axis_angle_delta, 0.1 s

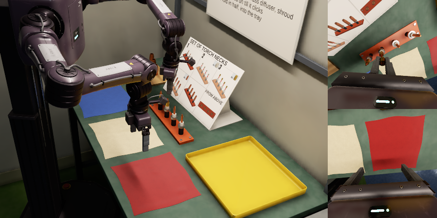R 400 -244 161, 0 0 -100, 49 -87 0, 110. L 483 119 158, -1 0 -100, -10 -99 0, 15. Base. Camera 550 -1287 970, -5 84 -54, 100 8 3

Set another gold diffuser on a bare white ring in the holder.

right position: 0.0 0.0 0.0
left position: 1.7 -3.5 -0.1; rotation: -0.69 -0.72 -0.07 0.4; gripper: 1.3
base: 0.0 0.0 0.0
